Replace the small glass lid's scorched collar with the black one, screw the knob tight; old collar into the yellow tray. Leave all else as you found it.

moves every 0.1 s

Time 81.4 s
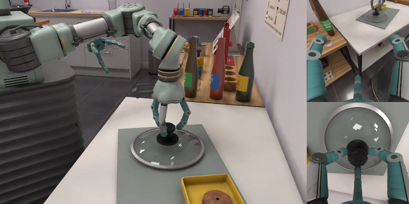C524 R511599426500600500524500597053t500465646i530517646m470517647e482528488 L450579553563540434448459425142t500582647i571459647m429459647e356593609

R499499499500428500500e497470492
R499499499500428500500
R499499499500428500500
R499499499500428500500e496470487
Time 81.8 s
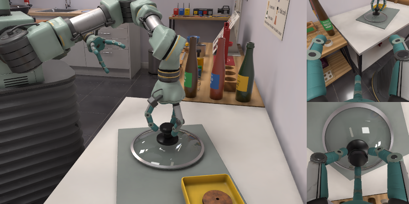C524 R511599425500600500440500580053t500465646i530517646m470517647e481517484 L450579553563540434448458425142t500582647i571459647m429459647e356593609

R499499499500428500500
R500499499500428500500
R500498499500428500500
R500498499500428500500e495469478
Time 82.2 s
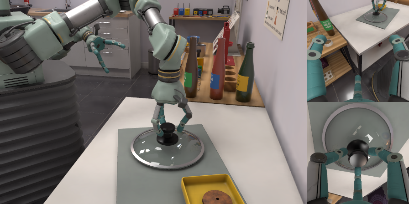C524 R511599425500600500400500506053t500465646i530517646m470517647e479507478 L450579553563540434448458425142t500582647i571459647m429459647e356593609

R499499499500428500500
R499499500500430500500
R499499500500438500500
R499499499500449500500
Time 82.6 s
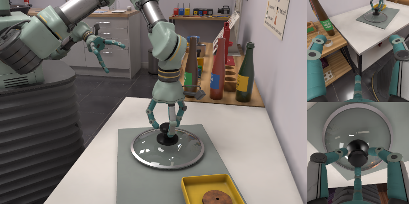C524 R511599425500600500428500431053t500465646i530517646m470517647e477496469 L450579553563540434448459425142t500582647i571459647m429459647e356593609

R499499499500468500500
hold
hold
hold
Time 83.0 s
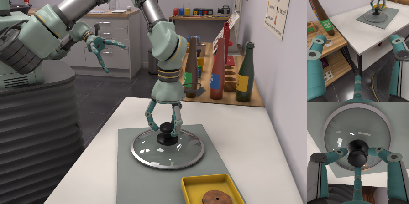C524 R511599425500600500443500418053t500465646i530517646m470517647e477493465 L450579553563540434448458425142t500582647i571459647m429459647e356593609

R499499500500502500500t500503500i497498500m504498500
R499498500500505500500i496498500
R499498500500511500500t500504500m504498500
R499498500500520500500t500503501i496498500m504497500
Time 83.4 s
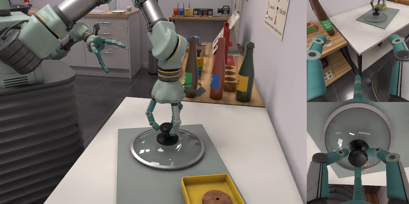C524 R511599426500600500437499423045t500469646i527515646m474516647e477493466 L450579553563540434448459425142t500582647i571459647m429459647e356593609

R499499500500537500500t500504501i496498501
R499500500500553499500t500504500i497498500m500500499
R499500500500564499500t500504499i494497498m506496498
R499500500500568499500t500508497i488494495m513492495
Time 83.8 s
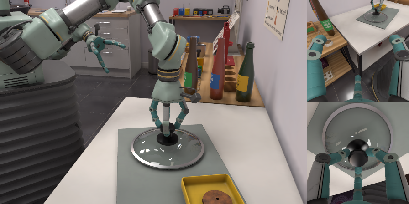C524 R511599426500600500406500465042t500472647i525514647m475515646e478500474 L450579553563540434448459425142t500582647i571459647m429459647e356593609

R499499500500569500500t500511495i483492492m517489493
R499499500500569500500e505531520
R499499500500568500500
R499499500500568499500m515491493
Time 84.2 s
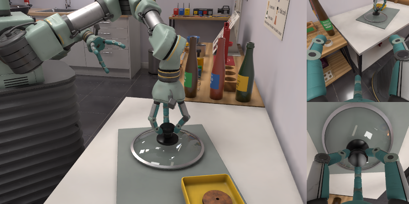C524 R511599426499600500411500546039t500472646i525513646m477514646e480511481 L450579553563540434448458425142t500582647i571459647m429459647e356593609

R499499500500568499500
R499499500500568499500i484494493
R499499500500569500500e503530512
R499499500500569500500
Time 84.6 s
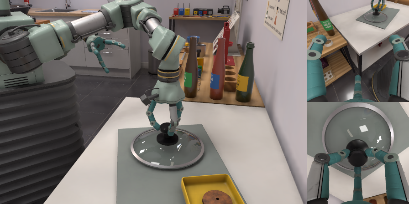C524 R511599426500600500484500599039t500472646i525512646m477513646e481522486 L450579553563540434448459425142t500582647i571459647m429459647e356593609

R499499499500569500500
R499499499500568500500
R499498499500568500500
R499498500500568499500e502528503
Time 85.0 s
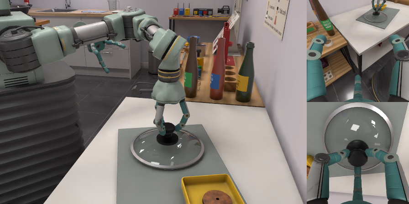C524 R511599426500600500562501579039t500472646i524512646m476513646e482532489 L450579553563540434448458425142t500582647i571459647m429459647e356593609

R499499500500569499500
R499499500500569499500
R499499499500569500500
R499498499501568500500
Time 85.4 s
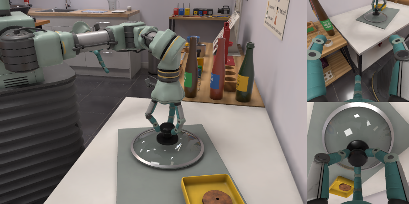C524 R511599426500600499600500507039t500472646i524513646m476513646e482543490 L450579553563540434448459425142t500582647i571459647m429459647e356593609

R499498499501568500500
R499499500500568499500e501527496
R499499500500569500500
R499499500500569499500
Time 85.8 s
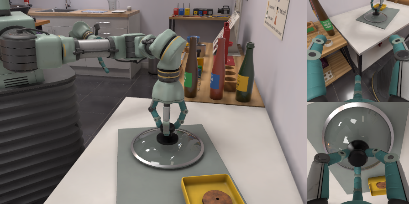C524 R511599426500600500579500439039t500472646i524513646m476513646e483552489 L450579553563540434448459425142t500582647i571459647m429459647e356593609

R499499499500569500500
R499498499500567500500
R499499499500560500500
R499499499500550499500
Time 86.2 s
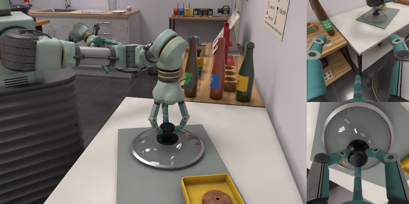C524 R511599426499600500503500400039t500472646i524513646m476513646e483562486 L450579553563540434448458425142t500582647i571459647m429459647e356593609

R499498499500531499500
R499498499500515499500
R499498499500504500500
hold
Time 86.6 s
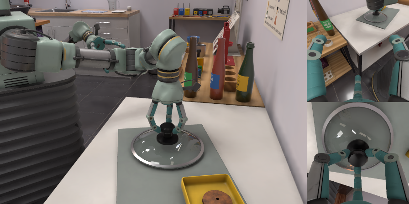C524 R511599426500600500482500402039t500472646i524513646m476513646e483565485 L450579553563540434448458425142t500582647i571459647m429459647e356593609

Ri484494494m515493494
hold
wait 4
R499497499500495500500t500506498i492497497m508496497
R499497499500489500500t500501500i499500500m501500500
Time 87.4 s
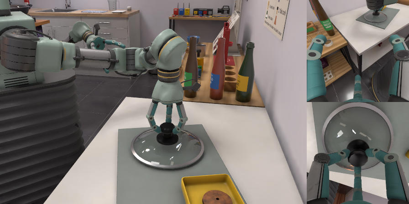C524 R511599426500600500485500401040t500472646i524514646m476514646e483565485 L450579553563540434448458425142t500582647i571459647m429459647e356593609

R499497499500478500500t500498500i501501500m499501500
R499497499500467500500t500497500i502501500m498501500e500486505
R499498499500451500500t500496500i503501500m498502500
R499499499500439500500i503501500m498502500
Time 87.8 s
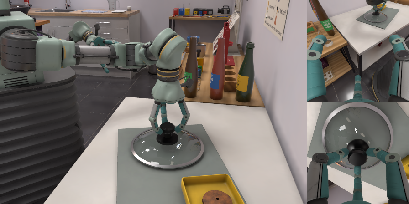C524 R511599426500600500529500404047t500468646i527515646m473515646e483560486 L450579553563540434448459425142t500582647i571459647m429459647e356593609

R499499500500431500500
R500499500500429500500i502501500m497502500e499470507
R500499499500428500500t500499500i502502500
R500499499500428501500
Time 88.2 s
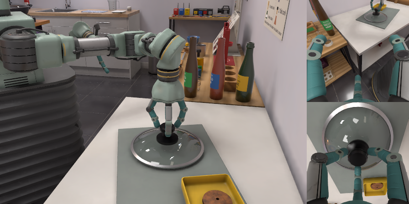C524 R511599426500600500586500449051t500467646i529516646m471517646e483550489 L450579553563540434448458425142t500582647i571459647m429459647e356593609

R499499499500428501500t500499500
R499498500500428501500
R499499499500428500500e498467500
R499498499500428500500
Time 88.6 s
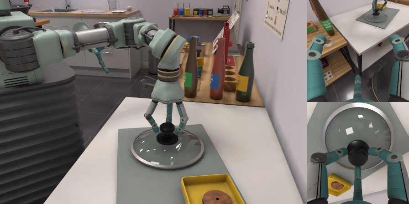C524 R511599426500600500590500544053t500466646i530517646m470517647e482539489 L450579553563540434448458425142t500582647i571459647m429459647e356593609

R499499499500428500500
R499498499500428500500t500499500
R500499499500428500500
R500499499500428500500
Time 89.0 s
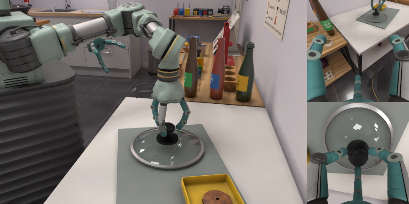C524 R511599426500600500524500597054t500465646i530517646m470517647e482528488 L450579553563540434448458425142t500582647i571459647m429459647e356593609

R499499499500428500500e497470492
R499499499500428500500
R499498499500428500500
R499499499499428500500e496470487
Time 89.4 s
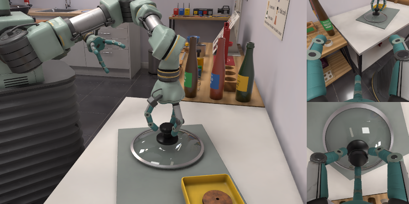C524 R511599426500600500440500580054t500465646i530517646m470517647e481517484 L450579553563540434448459425142t500582647i571459647m429459647e356593609

R499499499500428500500
R499499499500428500500
R499499499500428500500
R500499500500428500500
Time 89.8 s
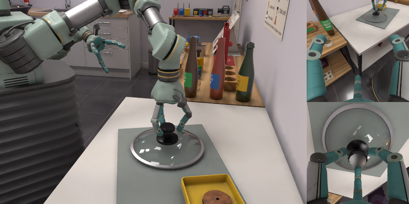C524 R511599426500600500401500517054t500465646i530517646m470517647e479506478 L450579553563540434448458425142t500582647i571459647m429459647e356593609

R499499499500428500500e495470475
R500498499500430500500
R499498499500438500500
R499499499500449500500
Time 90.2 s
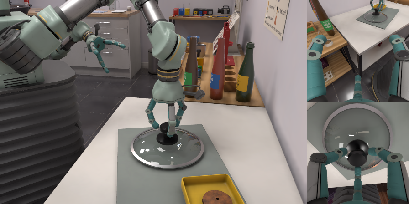C524 R511599426500600500427500431054t500465646i530517646m470517647e477495469 L450579553563540434448459425142t500582647i571459647m429459647e356593609

R499499500500468500500
hold
hold
hold
hold
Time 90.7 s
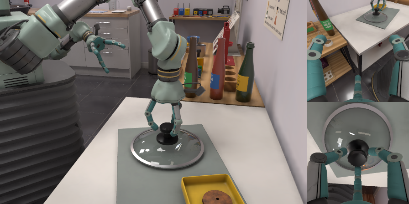C524 R511599426500600500443500418054t500465646i530517646m470517647e476492465 L450579553563540434448458425142t500582647i571459647m429459647e356593609

hold
hold
R499500499
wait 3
R499499500500501500500t500503500i497498500m503498500
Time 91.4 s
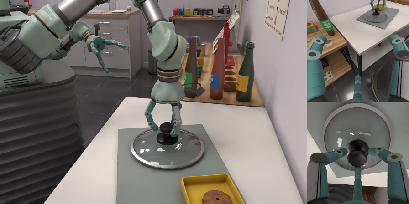C524 R511599426500600500443500418054t500465646i530517646m470517647e477492465 L450579553563540434448458425142t500582647i571459647m429459647e356593609

R499499501500504500500t500504500i496498500m504498500
R499499501500511500500t500504500m504498500
R499499501500520500500t500504500i496498500m504498500
R499499500500537500500t500504500i496498500m504498500
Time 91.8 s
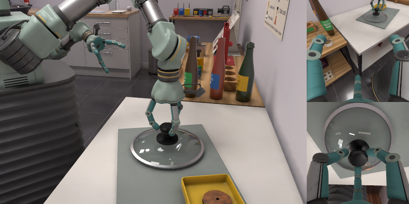C524 R511599426500600500437500423046t500469646i527515646m474515646e477494467 L450579553563540434448459425142t500582647i571459647m429459647e356593609

R499500500500553500500t500504500
R500500500500564499500t500503499i494497498m505496498
R500500500500568499500t500507497i488494495m511492495
R499500500500568499500t500512495i483491492m516489492
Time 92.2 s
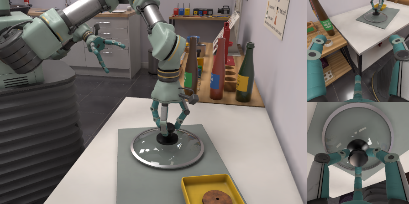C524 R511599426500600500403500475042t500471646i526514647m476515647e478503476 L450579553563540434448459425142t500582647i571459647m429459647e356593609

R499499500500568500500t500511496i483491493e505531521
R499499500500568500500m515491493
R499499500500569500500
R499499500500569500500m515491494
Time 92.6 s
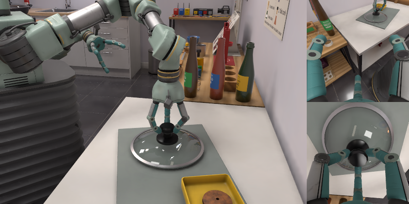C524 R511599426500600500422500563040t500472646i525513646m477514646e480513483 L450579553563540434448459425142t500582647i571459647m429459647e356593609

R499499500500569500500e503530513
R499499500500568500500
R499499500500568499500
R499499499500568499500
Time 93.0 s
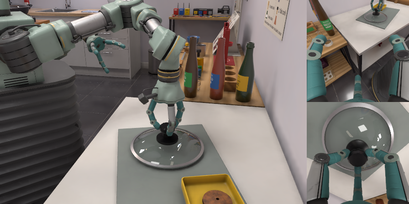C524 R511599426500600500494500600040t500471646i525513646m476513646e481524487 L450579553563540434448459425142t500582647i571459647m429459647e356593609

R499499499500569499500
R499499500501569500500i485493494m515492494e503529504
R499499500501569500500
R499499500501568500500
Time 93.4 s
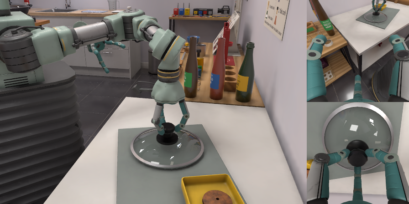C524 R511599426500600500570500571040t500471646i524513646m476513646e482534489 L450579553563540434448459425142t500582647i571459647m429459647e356593609

R499499499500568500500
R499499499500568500500e501531502
R499499499500569500500
R499499500500569499500
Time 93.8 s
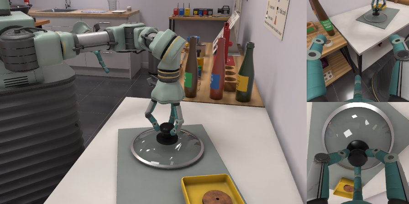C524 R511599426500600500600500497040t500472646i524514646m476513646e482545490 L450579553563540434448459425142t500582647i571459647m429459647e356593609

R499499500500569499500e500530498
R499499500500568499500
R499499500500568500500i486492494m516493493
R499499500500568500500
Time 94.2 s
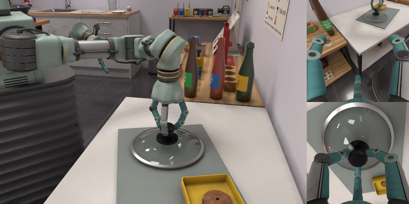C524 R510599426500600500565500424040t500472646i524514646m476514646e483555488 L450579553563540434448459425142t500582647i571459647m429459647e356593609

R499499500500567500500
R500499499500561499500e500522493
R500499499500550499500
R500499499500532499500
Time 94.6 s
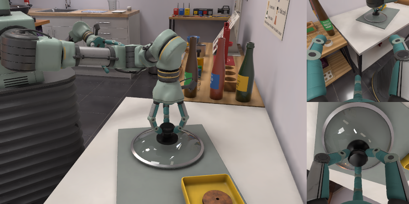C524 R511599426500600500496500400040t500472646i525514646m476514646e483563486 L450579553563540434448459425142t500582647i571459647m429459647e356593609

hold
hold
hold
R499498499500495500500t500508497i488494495m512494495
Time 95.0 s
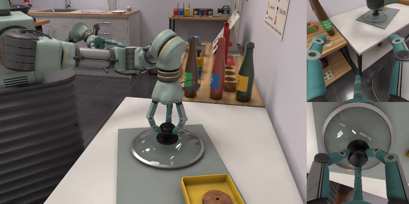C524 R511599426500600500482500402040t500472646i525514646m476514646e483564485 L450579553563540434448459425142t500582647i571459647m429459647e356593609

R499498499500489500500t500503499i496498499m504498499
R499498499500478500500t500499500i501500500m500501500
R499498499500467500500t500498500i502501500m499502500
R499498499500452500500t500497500i503501500m498502500
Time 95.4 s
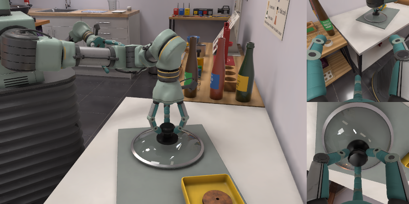C524 R511599426500600500499500400043t500471646i526515646m475515647e483562486 L450579553563540434448458425142t500582647i571459647m429459647e356593609

R499499500500441500500t500496500i503501500m497502500
R499499500500434500500t500497500i503501500m496502500e499473508
R499499499500432501500i502502500
R500498499500432501500t500499500m498501500
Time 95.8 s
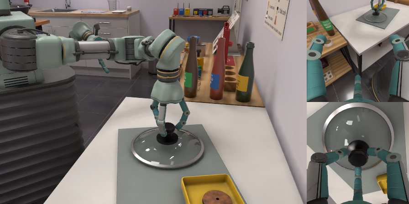C524 R510599426500600500571500430051t500467646i529516646m471517646e483553489 L450579553563540434448458425142t500582647i571459647m429459647e356593609

R500498499500432500500i501501500
R500499499500432500500m499500500
R499499499500432500500e498472503
R499499499500432500500t500499500
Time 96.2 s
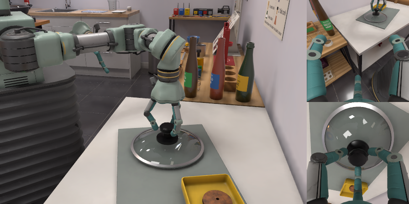C524 R511599426500600500600500505053t500466646i530517646m470518646e482543490 L450579553563540434448458425142t500582647i571459647m429459647e356593609

R499498500500431500500
R499499499500431500500
R499499499500431500500e497471498
R499499499500432500500
